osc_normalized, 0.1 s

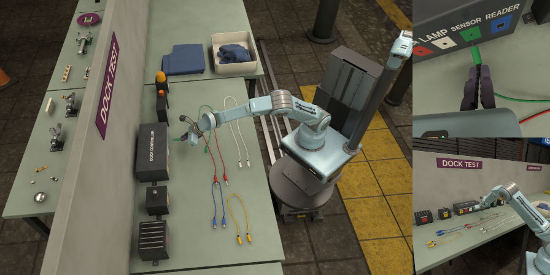R 665 -340 65, 58 -49 -65, -64 -77 0, 4. Base. Camera 1163 558 1297, -37 -52 -77, -78 62 -5

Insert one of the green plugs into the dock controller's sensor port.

[0.010, -0.011, -0.011, 0.000, 0.000, 0.000, 1.00, 0.000, 0.000, 0.000]
